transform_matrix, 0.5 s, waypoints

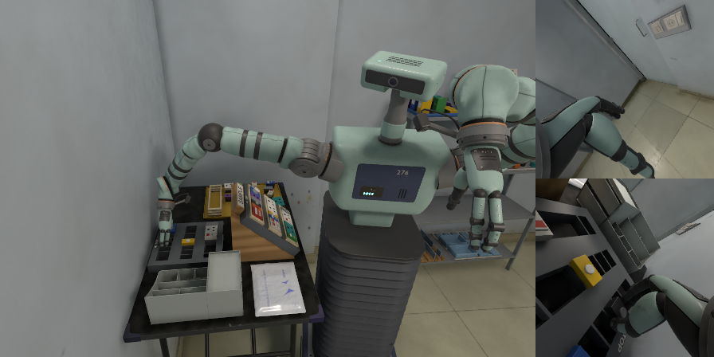R 119 -726 50, 5 -16 -99, 96 26 0, 21, tips 11 22 104, 17 56 106, 3 56 105. L 535 -7 502, 0 0 -100, -100 0 0, 81, tips 13 10 103, 18 -89 104, 3 -90 105. Base. Camera 956 -258 783, -88 -10 -47, -12 99 1
right matrix: -0.259 0.965 0.046 0.119 0.951 0.263 -0.165 -0.726 -0.171 0.001 -0.985 0.050; gripper: 0.021; thumb: 0.011 0.022 0.104; index: 0.017 0.056 0.106; middle: 0.003 0.056 0.105
left matrix: 0.000 -1.000 -0.002 0.535 -1.000 0.000 -0.001 -0.007 0.001 0.002 -1.000 0.502; gripper: 0.081; thumb: 0.013 0.010 0.103; index: 0.018 -0.089 0.104; middle: 0.003 -0.090 0.105
base: 0.000 0.000 0.000

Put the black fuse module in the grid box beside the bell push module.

right matrix: -0.259 0.965 0.045 0.119 0.951 0.263 -0.165 -0.727 -0.171 0.000 -0.985 0.065; gripper: 0.032; thumb: 0.012 0.017 0.104; index: 0.017 0.061 0.106; middle: 0.003 0.061 0.105
left matrix: 0.000 -1.000 -0.002 0.534 -1.000 0.000 -0.001 -0.006 0.001 0.002 -1.000 0.502
